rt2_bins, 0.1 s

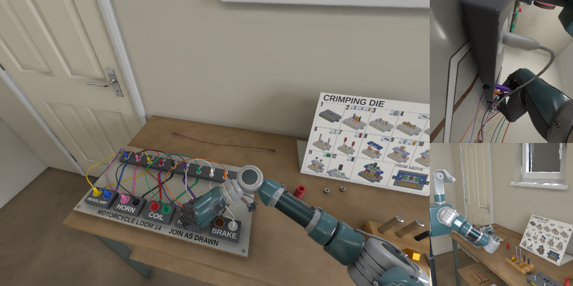R 359 173 899, 8 89 -46, -99 11 5, 0, tips 15 38 105, 18 56 110, 6 46 63, -10 43 56, -22 42 51. Base. Camera 131 17 1430, 70 18 -69, 24 -97 0

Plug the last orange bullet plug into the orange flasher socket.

0 128 128 130 128 127 128 255 128 128 128 128 128 128 128 128 128 128 128 128 128 128 128 128 128 128
